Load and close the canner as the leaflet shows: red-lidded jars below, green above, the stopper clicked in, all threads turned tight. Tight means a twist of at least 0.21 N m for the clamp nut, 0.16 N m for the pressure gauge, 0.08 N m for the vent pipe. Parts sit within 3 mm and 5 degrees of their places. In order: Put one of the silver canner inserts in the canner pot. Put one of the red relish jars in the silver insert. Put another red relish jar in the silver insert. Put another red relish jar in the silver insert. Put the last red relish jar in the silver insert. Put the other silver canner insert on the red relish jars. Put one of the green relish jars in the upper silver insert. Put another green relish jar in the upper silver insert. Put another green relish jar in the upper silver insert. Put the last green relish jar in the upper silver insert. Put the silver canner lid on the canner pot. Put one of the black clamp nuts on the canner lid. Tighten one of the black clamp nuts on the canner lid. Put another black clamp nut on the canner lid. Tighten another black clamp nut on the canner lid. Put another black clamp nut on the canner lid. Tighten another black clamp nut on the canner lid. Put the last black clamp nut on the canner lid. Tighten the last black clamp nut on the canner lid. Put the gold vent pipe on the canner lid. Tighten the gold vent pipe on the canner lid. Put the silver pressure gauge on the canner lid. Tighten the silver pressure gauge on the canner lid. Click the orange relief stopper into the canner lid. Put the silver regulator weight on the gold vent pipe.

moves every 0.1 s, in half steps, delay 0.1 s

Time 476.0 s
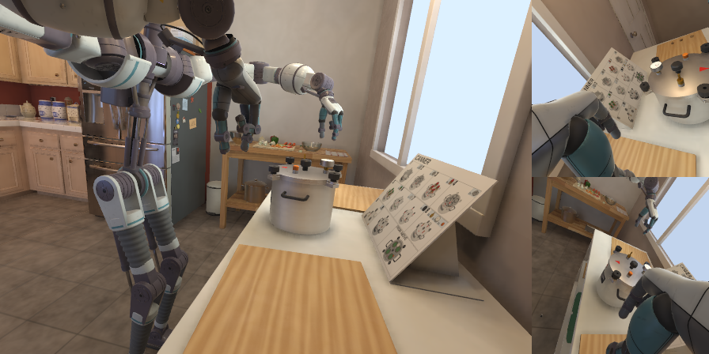C514 R486515390500600500557499582026t521526653i522590655m509554593e367458333 L569515531500600500455500589037t521481654i521403655m509445593e485442639

hold
hold
hold
hold
hold
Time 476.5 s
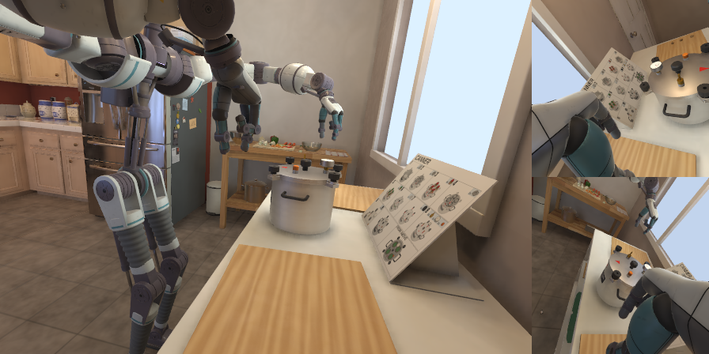C514 R486515390500600500557500582026t521526653i522590655m509554593e367458333 L569515531500600500455500589037t521481654i521403655m509445593e485442639

hold
hold
hold
hold
hold
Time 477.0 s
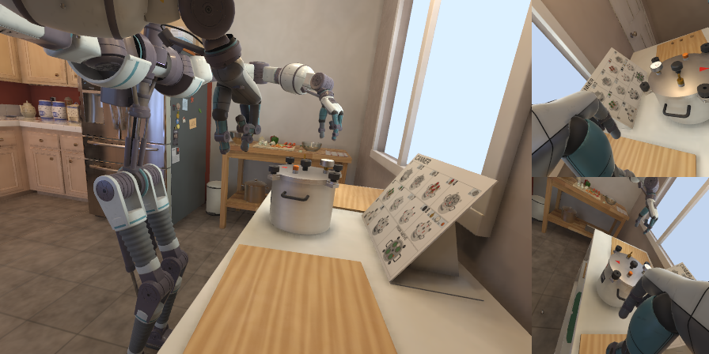C514 R486515390500600500557500582026t521526653i522590655m509554593e367458333 L569515531500600500455500589037t521481654i521403655m509445593e485442639

hold
hold
B495500500
B486500500
B475500500
R490494503 B465500500
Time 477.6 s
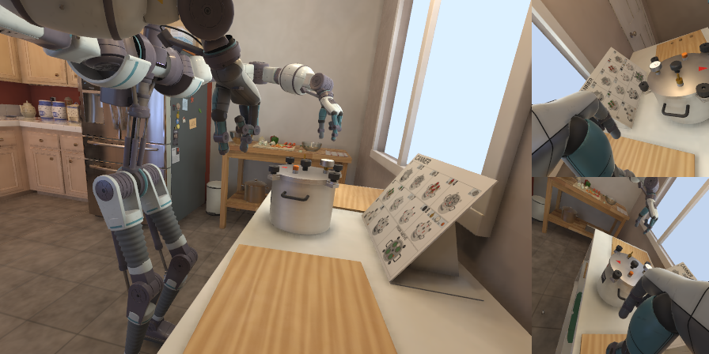C514 R484515391500600500557500582026t521526653i522590655m509554593e362458334 L567516532499600500455499589037t521481654i521403655m509445593e480442640

B456500500
B448500500
B442500500
B438500499
B435500499
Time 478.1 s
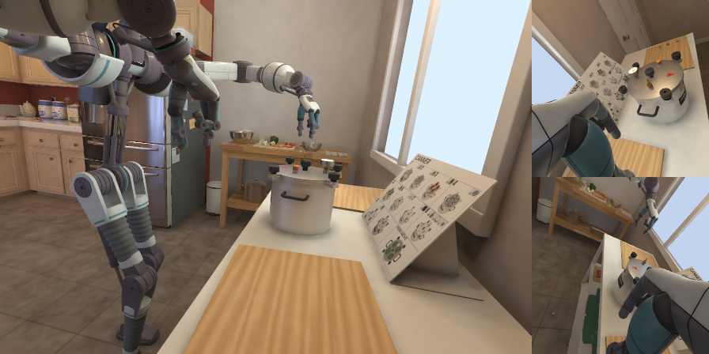C514 R456515396500600500557500582026t521526653i522590655m509554593e334458340 L540515537500600500455500589037t521481654i521403655m509445593e452442646

B433500500
B433500500
B435500500
B438500500
B443500500
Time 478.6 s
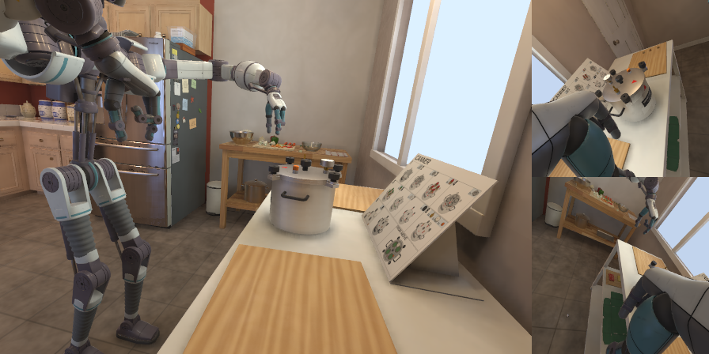C514 R420514404501600500557499582026t521526653i522590655m509554593e298458347 L503514545500600500455500589037t521481654i521403655m509445593e417442653

B449500500
B456500500
B465500500
B475500499
B485500500
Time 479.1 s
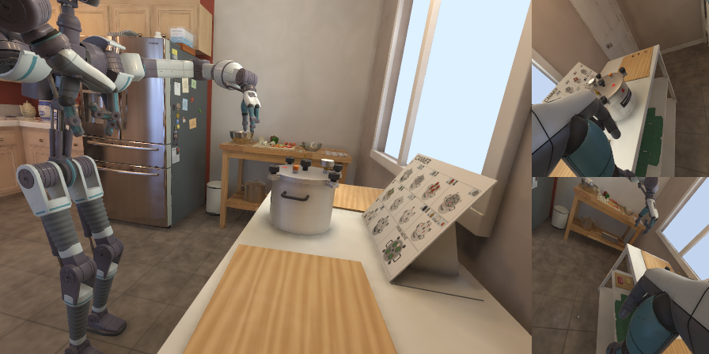C514 R396514409501600500557499582026t521526653i522590655m509554593e276458352 L479514550500600500455500589037t521481654i521403655m509445593e395442657

B494500500
hold
hold
hold
hold
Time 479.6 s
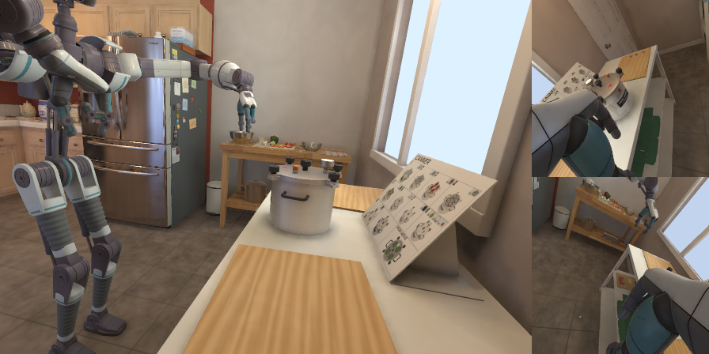C514 R395515409500600500557500582026t521526653i522590655m509554593e275458352 L478515550500600500455500590037t521481654i521403655m509445593e394442658

hold
hold
hold
hold
hold
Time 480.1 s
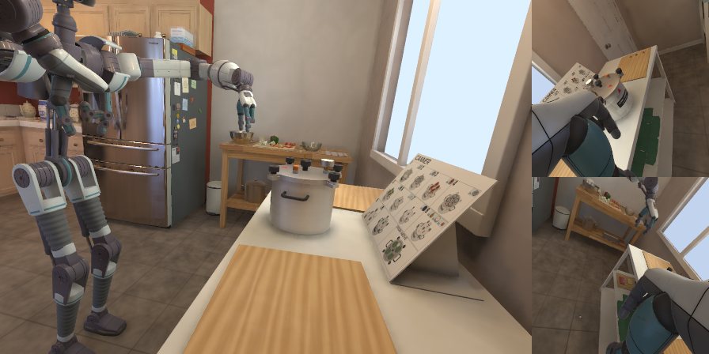C514 R394515409500600500557500582026t521526653i522590655m509554593e275458352 L478515550500600500455500590037t521481654i521403655m509445593e394442658

R500500500 L500500500
R498506501 L497506500e503516503
R498516501501500502500 L500518500501500502500e507536505
R500524500e503522497 L501530502e508554509
R504526499e503530497 L503530500e509560514
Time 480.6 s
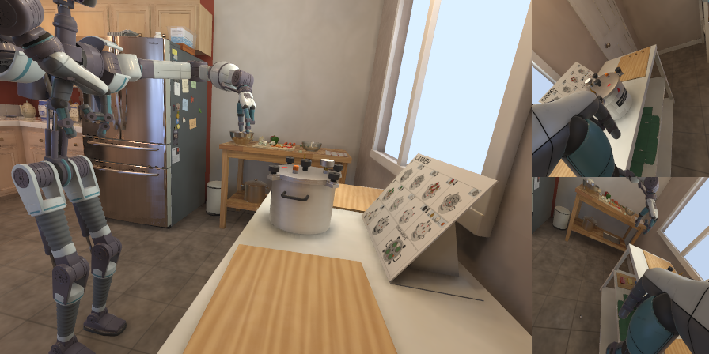C514 R394517409500600501557500582026t521526653i522590655m509554593e275461352 L477518550499600501455499590037t521481654i521403655m509445593e395449659

R500534500500500503500e503536497 L500538500498500501500e510568512
R499536498e502542499 L500536500e510572512
R499540498e499542498 L499538498500500500500e510576512
R498548501e500540500 L498548501e511578509
R500546500e500538500 L500546500e508570509
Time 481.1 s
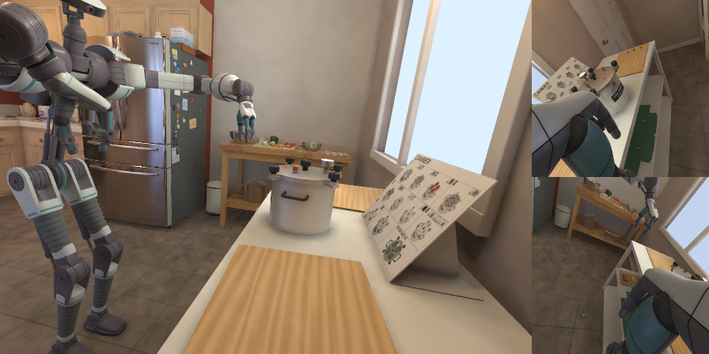C514 R394528409498600501557500582026t521526653i522590655m509554593e276471351 L477530550498600500455499589037t521481654i521403655m509445593e398469662

R500542500e500538500 L500542500e508566506
R500536500e500538500 L500536500e506562508
R500536500e500540500 L500534500e507564505
R500542500e500542500 L500540500e507566505
R500542500e500542500 L500542500e505564503
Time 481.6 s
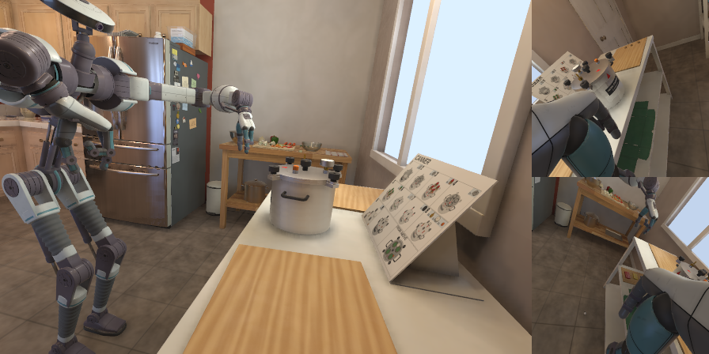C514 R394540409498600501557500582026t521526653i522590655m509554593e276482351 L477541550498600500455499589037t521481654i521403655m509445593e399487664

R500542500e498540501 L500540500e505560503
R502538499e498538501 L500538500e504560502
R500538500e498536501 L500536500e504556502
R500538500499500498500e498536501 L500536500e504554502
R498544501e498538501 L500542500e504558502
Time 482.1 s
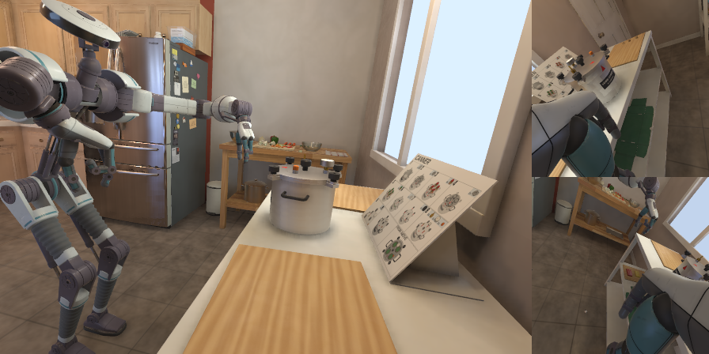C514 R394551409499600501557500582026t521526653i522590655m509554593e276493351 L477552550498600500455499589037t521481654i521403655m509445593e400503664

R500544500e498538501 L500544500e503560500
R500540500e498534501 L500542500e501554502
R500538500e498532501 L502538499e501548502
R500536500e500530500 L500534500e503544500
R502534499e500528500 L500534500e501544502
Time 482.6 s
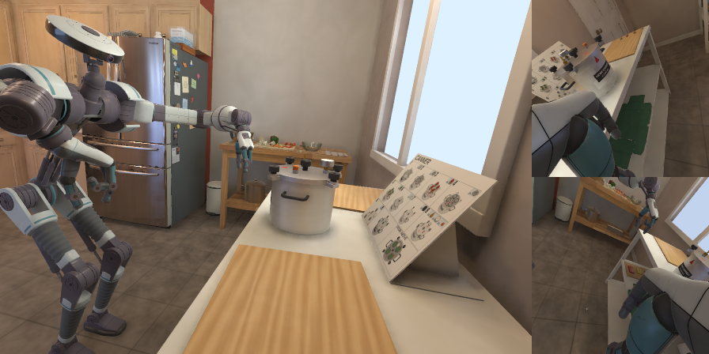C514 R394562409499600500557500582026t521526653i522590655m509554593e276502351 L478563550498600500455499589037t521481654i521403655m509445593e401517665

R500536500e500528500 L500536500500500497500e501546502
R500542500e498530501 L500542500e501552502
R500542500e498532501 L500542500500500500500e503554500
R500542500e498534501 L502542499e504552499
R500544500e500534500 L502544499e503552500
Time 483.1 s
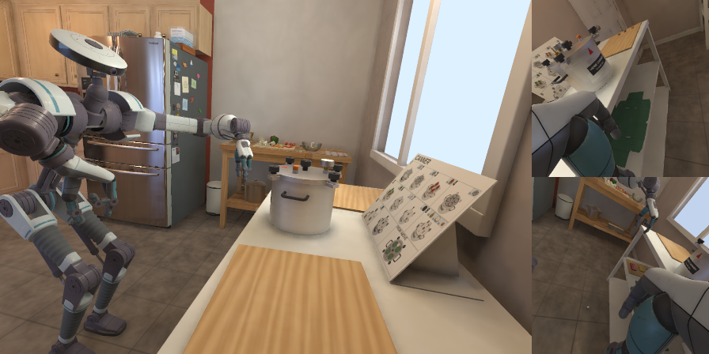C514 R394573409499600500557500582026t521526653i522590655m509554593e276510351 L478573550499600500455499589037t521481654i521403655m509445593e401531665

R500542500e500530500 L500544500e503550500
R500542500e501528502 L500542500e503552500
R501544502e501532502 L500544500e503554500
R503544500e501534502 L500544500e503554500
R502546499e500532503 L500546500e503556500
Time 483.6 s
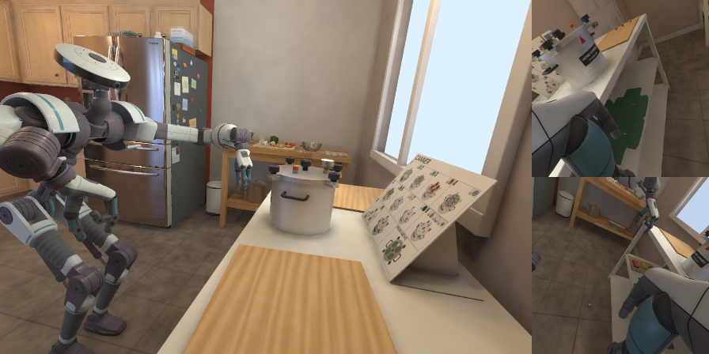C514 R394585409499600500557500582026t521526653i522590655m509554593e276519352 L478585550499600500455499589037t521481654i521403655m509445593e402545665

R500546500e498530501 L500544500e503556500
R500546500e500528503 L500546500e503554500
R500544500e500530503 L501544502e503554500
R500544500e500530503 L500544500e503556500
R500542500e500528503 L500542500e504554499
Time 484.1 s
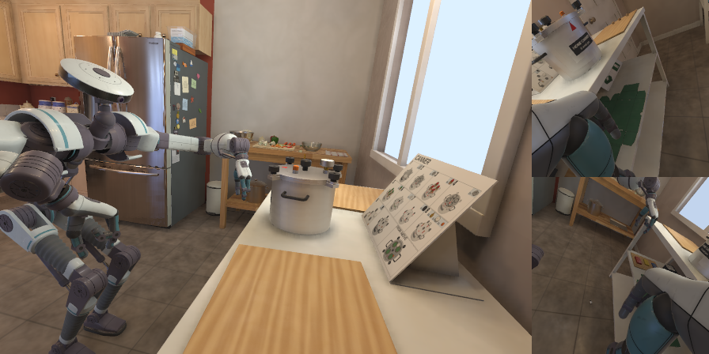C514 R394597409499600500557500582026t521526653i522590655m509554593e277527352 L478597550499600500455499589037t521481654i521403655m509445593e403560665

R500540500e500526503 L500540500e506552500
R500542500e501526504 L500542500e506556500
R500544500502500499500e501526504 L500544500e506562500
R502542499e500526506 L502542499e504560499
R500536500e500522506 L500534500e506554498
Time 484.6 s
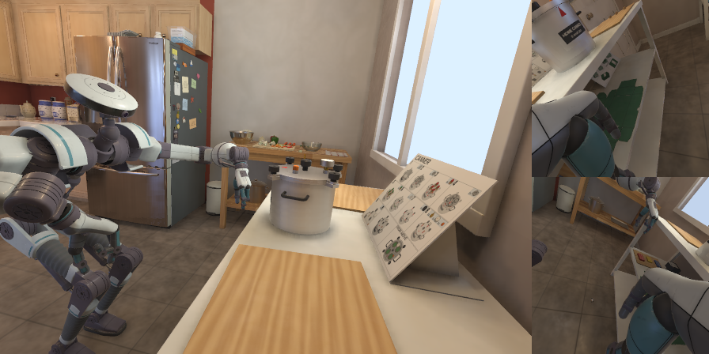C514 R394608409500600501557500582026t521526653i522590655m509554593e277534353 L478609550499600500455500589037t521481654i521403655m509445593e404576665

R498528501e500520506 L500528500e507552499
R498522501e498516507 L500522500e507546499
R500514500499500498500e500508506 L500514500e504536499
R502508499e500500503 L500508500502500499500e500524500
Le500514497
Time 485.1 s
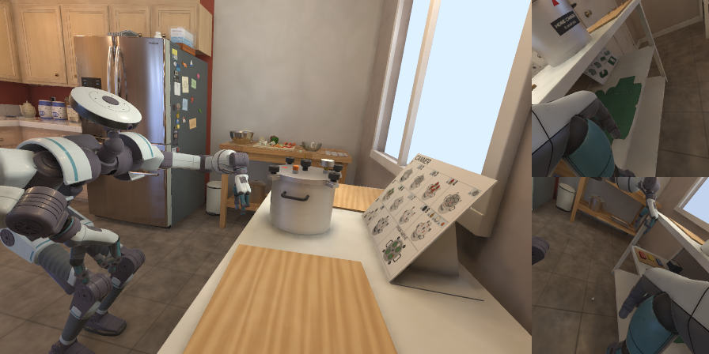C514 R394614409501600500557500582026t521526653i522590655m509554593e276537355 L478615550499600500455500589037t521481654i521403655m509445593e406587665

L499502498
L499502498
hold
hold
L497516497497496500500t500497500i500503500
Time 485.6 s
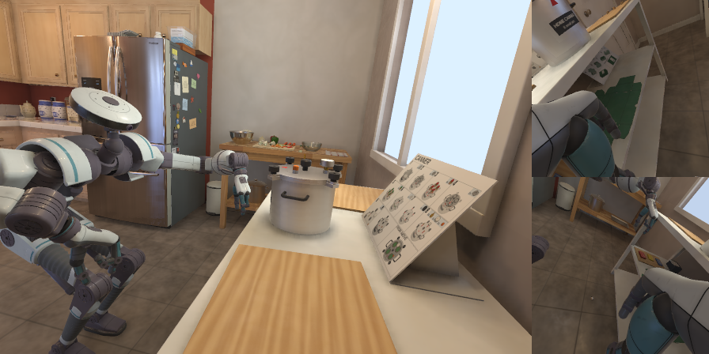C514 R394614409501600500557500582026t521526653i522590655m509554593e277537355 L478615550500600501455499589037t521481654i521403655m509445593e406587664

L495534494493490498500t500495500i500505500
L491552492490484498500t500495500i500506500
L489568491487478500500t500500499i500501500
L487584487484474500500t501495499i501506499m500500499
L484596484484470500500t500499500i500502500m500500501
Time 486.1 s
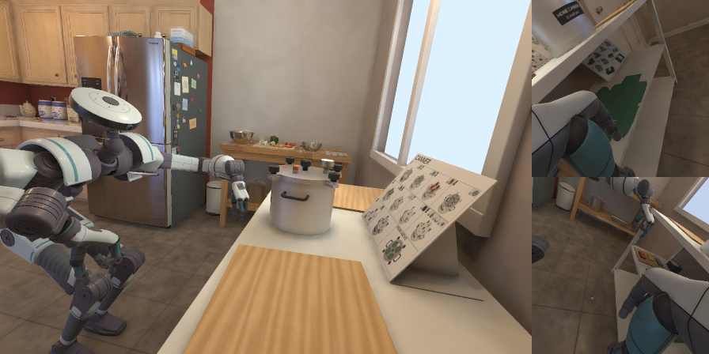C514 R394615409501600500557499582026t521526653i522590655m509554593e277537355 L476627547500600492443506582030t521477653i522408655m509445593e398591668

L483600483483468501500t500499500i500503500m499500500
L483602483480468501500t500493499i501508499m500500498
L483602483480468501500t500499500i500499500m500500501e470538502
L482602481481468503500m500500501e472548498
L482604481483468504500
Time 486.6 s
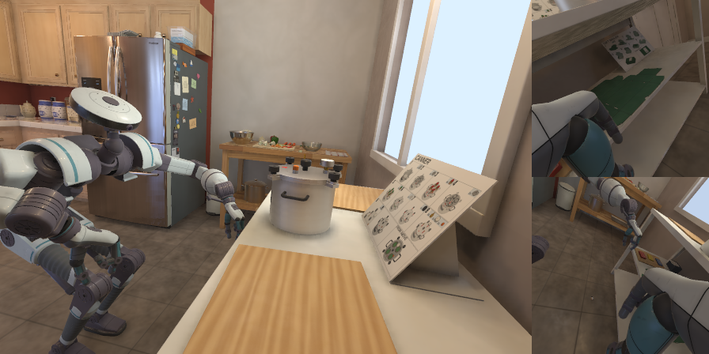C514 R394615409501600500557499582026t521526653i522590655m509554593e276537355 L471654542502597476421516560022t522472653i522413654m509446592e390601670

L483604483481468505500
L483604483480468507500
L486604483481468508500
L485606482484468509500
L485608482484470509500e440600459
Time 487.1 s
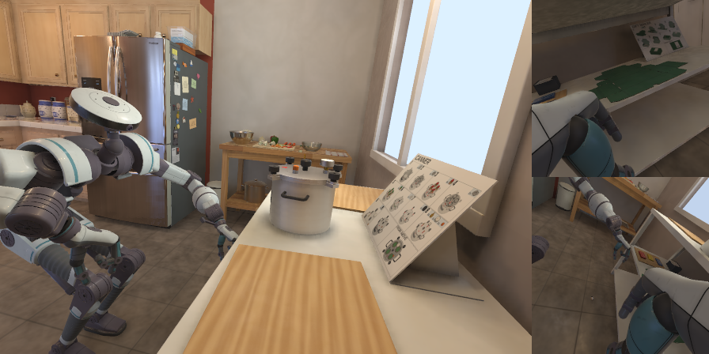C514 R394615409501600500557499582026t521526653i522590655m509554593e276537355 L467682537504592460407518531026t521474653i522410655m508446593e378624663

L484610484482472510500e436596455
L486610486482472510500e434592449
L487610485485474510500
L487610485486476509500
L488610486486480509500
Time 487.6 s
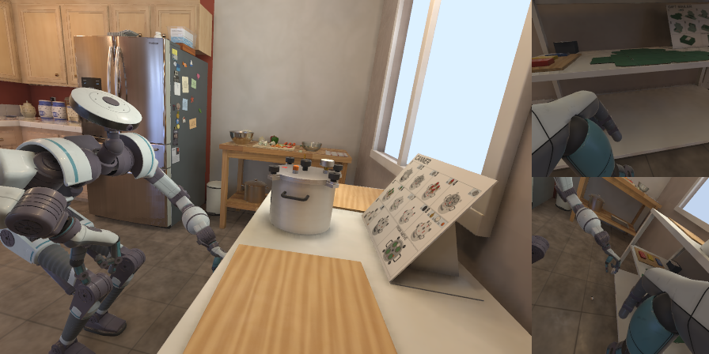C514 R394615409501600500557500582026t521526653i522590655m509554593e277537355 L463711532506585447401510505026t521474653i522410655m508446593e362648650

L489610491489482509500
L492610491491484508500e454558436
L492610491491486508500e462554436
L495608494492488506500e470548436
L495610497495490504500e477544438
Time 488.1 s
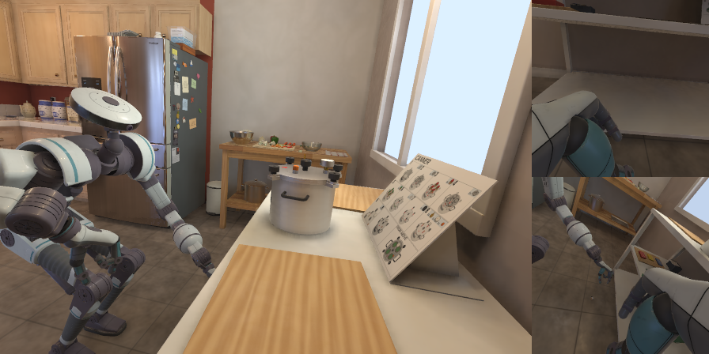C514 R394615409501600500557500582026t521526653i522590655m509554593e277537355 L460740529507579440400501490026t521474653i522410655m508446593e351662633

L497610497e487538438
L499606498
L500596500
L500586500
L500570500
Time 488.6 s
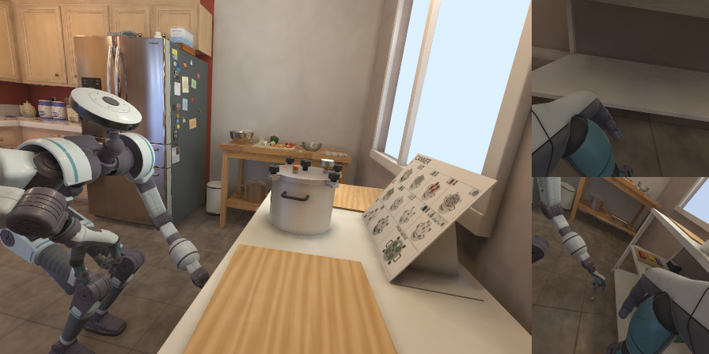C514 R394615409501600500557500582026t521526653i522590655m509554593e277537355 L460768528508578438401500487026t521474653i522410655m508446593e351671618

L500556500
L500540500
L501526502
L500512500
hold
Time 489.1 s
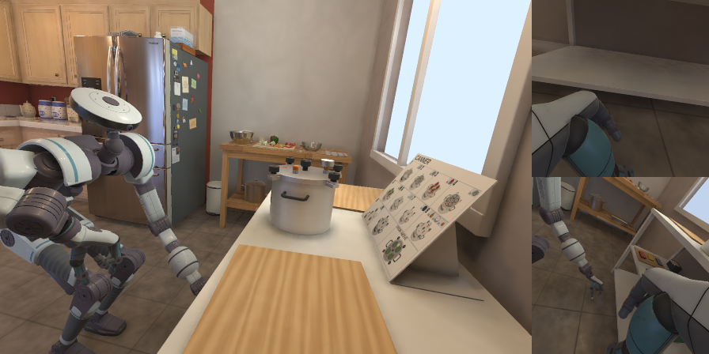C514 R394615409501600500557500582026t521526653i522590655m509554593e277537355 L460780528508578439401500487026t521474653i522410655m508446593e352673611

hold
hold
L496510511
L490520522
L485524528
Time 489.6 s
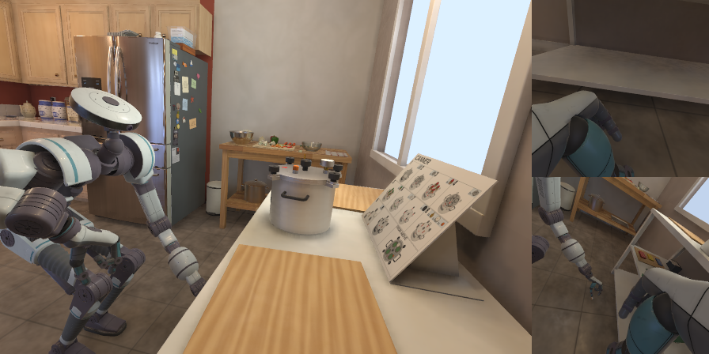C514 R394615409501600500557500582026t521526653i522590655m509554593e277537355 L459783530508579439401500487026t521474653i522410655m508446593e352673611

L485524528500498500500
L489522525
L490516516
L494508508
hold
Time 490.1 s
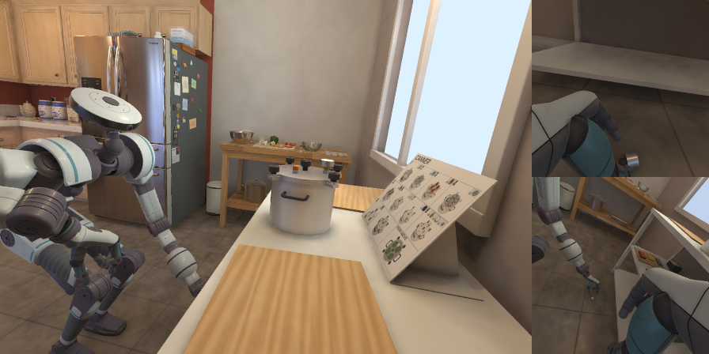C514 R394615409501600500557500582026t521526653i522590655m509554593e277537355 L456787535509579439401500486026t521474653i522410655m508446593e350674611

L500500500
hold
L502502499i500501500
L505508491t500499500
L509516482
L511524475500502500500
L512530474
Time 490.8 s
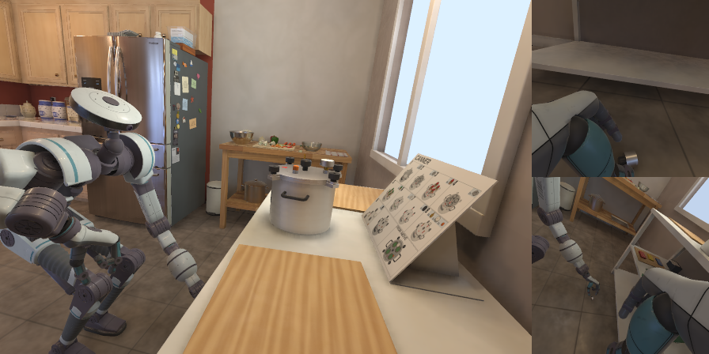C514 R394615409501600500557500582026t521526653i522590655m509554593e277537355 L457790533508579439401500486025t522473653i522410655m508446593e353675607

L509530482
L504528489
L500522497
L500516497
hold
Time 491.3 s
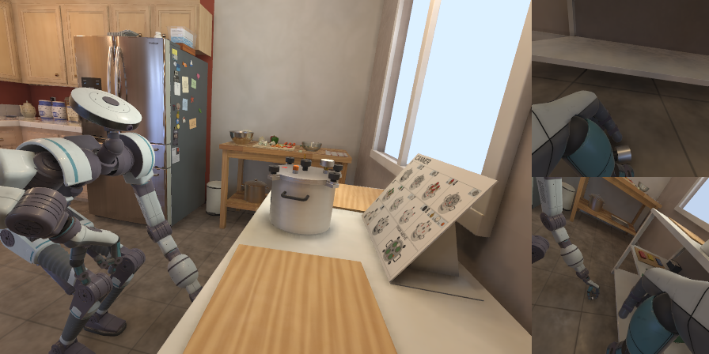C514 R394615409501600500557500582026t521526653i522590655m509554593e277537355 L458797529508579439401500487025t522473653i522410655m508446593e357677599

hold
hold
hold
Lt500497500i500504500
Lt500496500i501505500
Lt500496500i501505500
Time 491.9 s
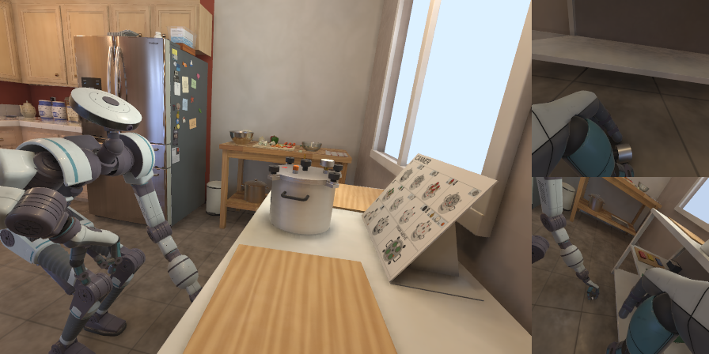C514 R394615409501600500557500582026t521526653i522590655m509554593e277537355 L458798529508579439401500487021t522471653i523413655m508446593e357677599

Lt499496500i500505500
Lt500497500i500505500
Lt499496500i500505500
Lt500496500i501505500
Lt500496500i501505500
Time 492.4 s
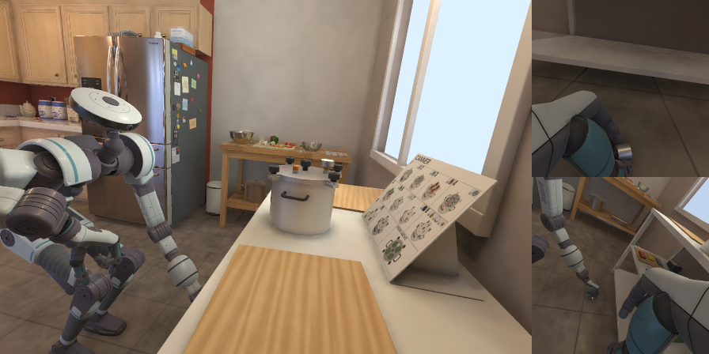C514 R394615409501600500557500582026t521526653i522590655m509554593e277537355 L458798529508579439401500487013t522466653i523421655m508446593e357677599

Lt500496500i501505500
Lt500496499i500504499m500500499
Lt500489497i501510497m500500496
Lt501482495i502516494
L500498500t501487496i502512496m500500496
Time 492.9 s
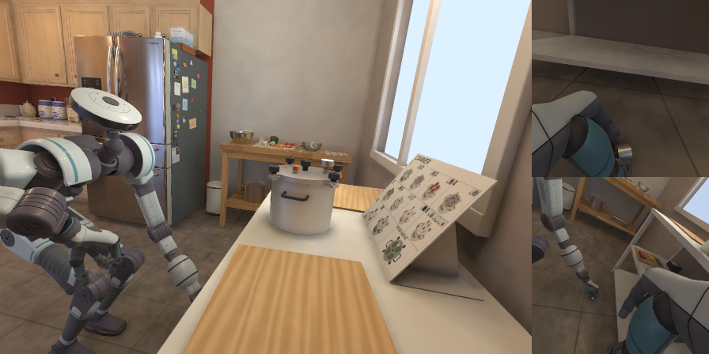C514 R394615409501600500557500582026t521526653i522590655m509554593e277537355 L458798529508579439401500487010t522465653i524424655m508445590e357677599

L500490500t501493498i501506498m500500496
L500482500m500500496
L500478500m500500496
L501470502m500500496
L500458500t501491498i501509498m500500496
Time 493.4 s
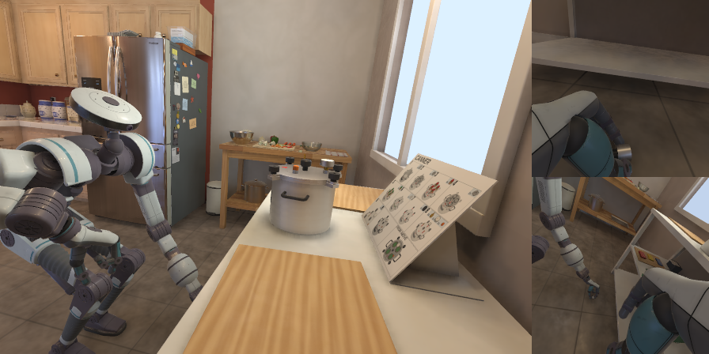C514 R394615409501600500557500582026t521526653i522590655m509554593e277537355 L459793529508579439401500487010t521465653i524423654m509445584e355676603

L499452498t502489497i502510497m500500496
L500450500t502487497i502512497m500500497
L500458500t502485496i502514495m500499497
L500470500t502483496i502516495
L500482497t503482495
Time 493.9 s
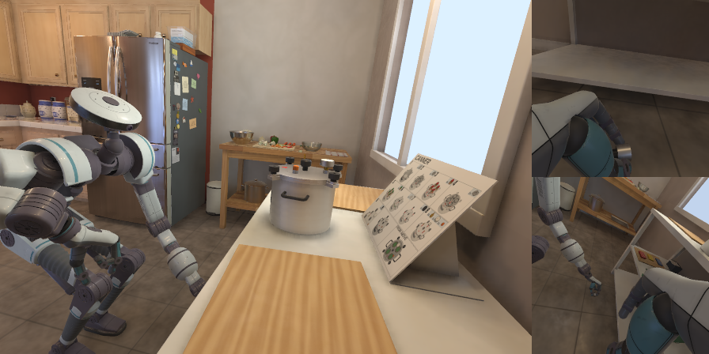C514 R394615409501600500557500582026t521526653i522590655m509554593e277537355 L459781529508579439401500487010t521464653i524424654m509444579e351674612

L500492500
hold
hold
hold
L501484502500502497500
L503466503502506493500
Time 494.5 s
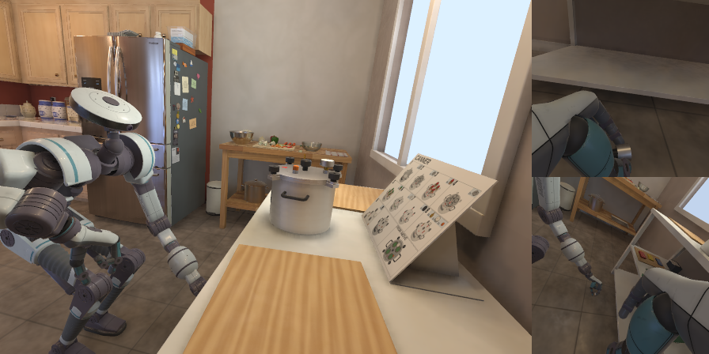C514 R394615409501600500557500582026t521526653i522590655m509554593e277537355 L459780529508579439401500487010t521464653i524423655m509444578e350673613

L504446505502508490500
L505428503501510486500e493480548
L507410505503514482500
L505400506505516481500
L508394506503518479500
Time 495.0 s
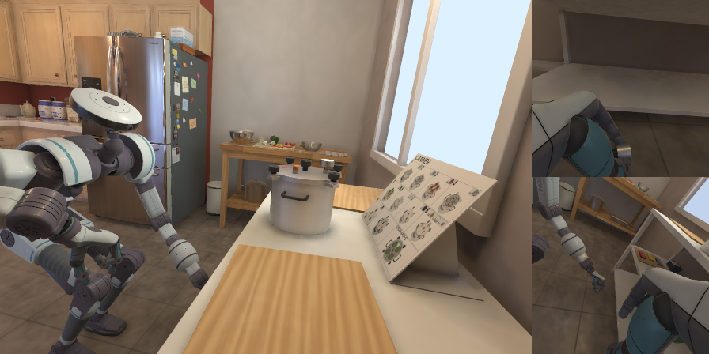C514 R394615409501600500557500582026t521526653i522590655m509554593e277537355 L460761531513580441401513497010t521464653i524423654m509444578e348667626

L508392506503518479500
L508394506503518479500
L508394506503518479500
L509392508506516479500
L509392508506516479500
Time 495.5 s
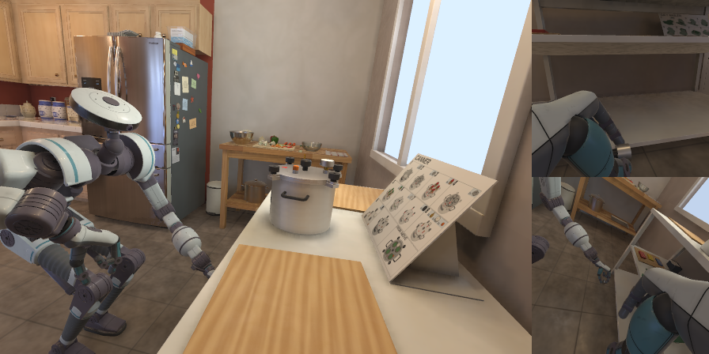C514 R394615409501600500557499582026t521526653i522590655m509554593e277537355 L463732533519579442407533514010t521464653i524423654m509444578e350656642

L508392506505518481500
L509392505505518481500
L509394508506518479500
L509394508506518479500
L509392508507516481500e541430552
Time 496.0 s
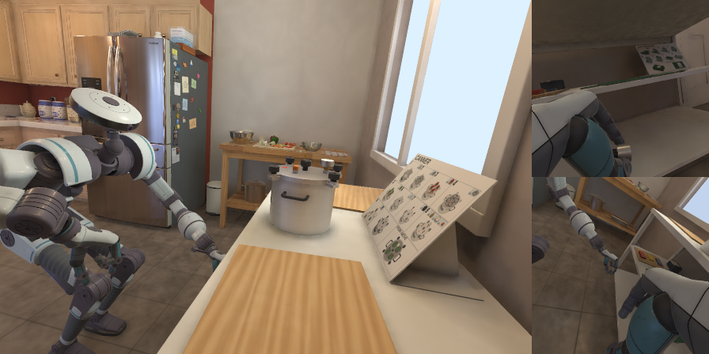C514 R394615409500600500557500582026t521526653i522590655m509554593e277537355 L465702535526579444418548531010t521464653i524423654m509444578e358641657

L508392506507516481500e542424551
L506394508507518481500
L508392506509518479500
L508392506509516479500
L508394506507516481500
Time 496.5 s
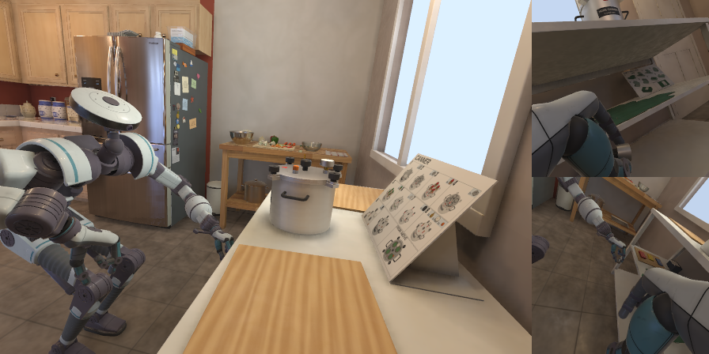C514 R394615409500600500557500582026t521526653i522590655m509554593e277537355 L468672537533578447435559547010t521464653i524423654m509444578e368619670

L508394506509516482500
L508392504510516481500
L508392504510516481500
L508396504509516482500
L507414502507514486500
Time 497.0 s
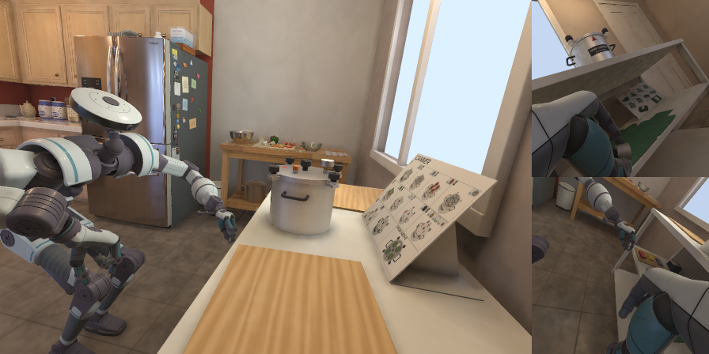C514 R394615409500600500557500582026t521526653i522590655m509554593e277537355 L470643538539576449454565561010t521464653i524423654m509444578e378594677

L504434502505510491500t504483496
L504444502505508491500e509456505
L504448502505508491500
L503458500502506493500
L503468500502504496500
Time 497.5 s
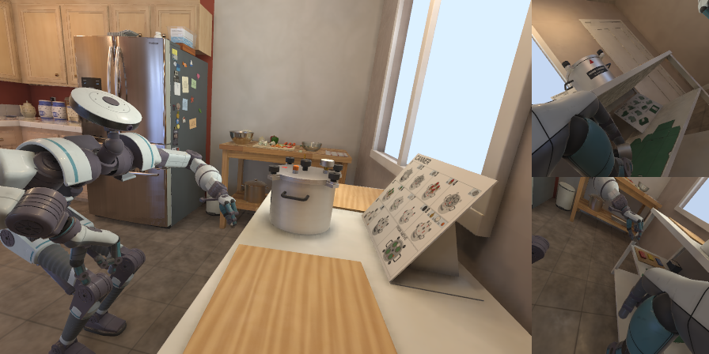C514 R394615409500600500557500582026t521526653i522590655m509554593e277537355 L472626539542575449466565568010t523464653i524423654m509444578e381580679

L500476500502504496500
L502474499502504496500
L500476500502504496500
L501474502503504495500
L501476502
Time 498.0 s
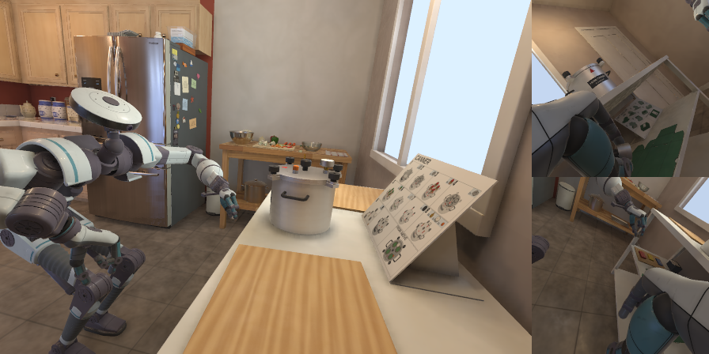C514 R394615409500600500557500582026t521526653i522590655m509554593e277537355 L472619539544574449471565570010t523464653i524423654m509444578e382573680

L502474499503502497500
L502478499503504497500
L502480499502504496500
L500482500e498490501
L500486500502502499500
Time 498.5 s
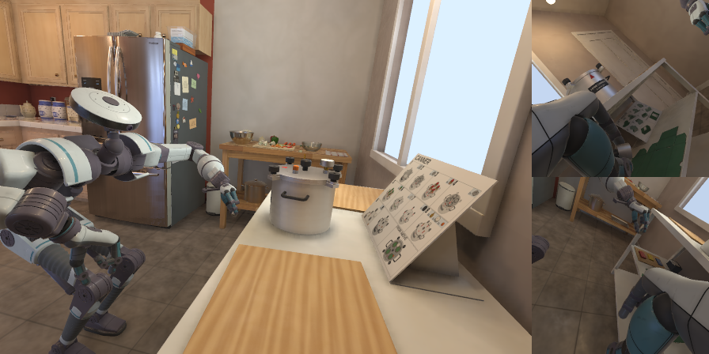C514 R394615409500600500557500582026t521526653i522590655m509554593e277537355 L472613538545574450475564573010t523464653i524423654m509444578e383568680

L500486500503502497500
L502484499
L499486498502502499500
L500486500502502499500t501483495
L502484499500502497500
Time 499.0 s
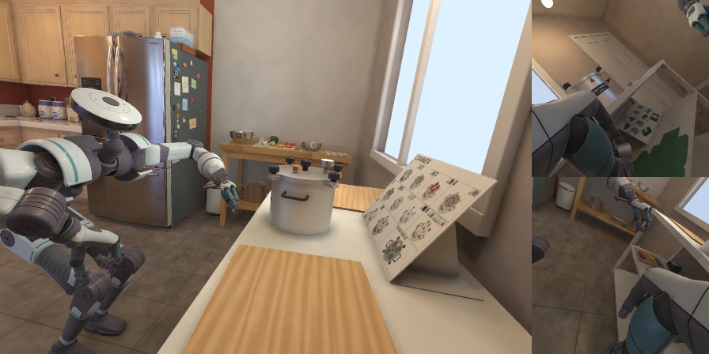C514 R394615409500600500557500582026t521526653i522590655m509554593e277538355 L472609538545574451477563574010t523464653i524423654m509444578e384564680

L500486497500502497500
L500486500502502499500
L500486500503502497500
L499484496502504499500e507468496
L499486496502504499500e510464494
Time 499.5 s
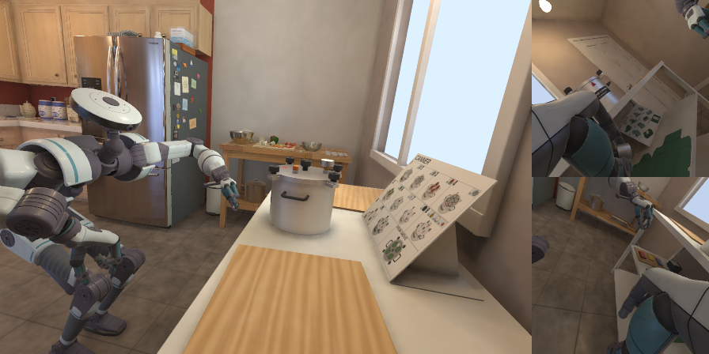C514 R394615409501600500557500582026t521526653i522590655m509554593e277537355 L473605538547574451480563575010t522464653i524423654m509444578e384559679

Re500498500 L502484499e506462495
L504486502503500497500e502476496
L505484503e498498501
L503482500503502497500e495512504
R498500501e500504500 L497482500503504497500e494518502
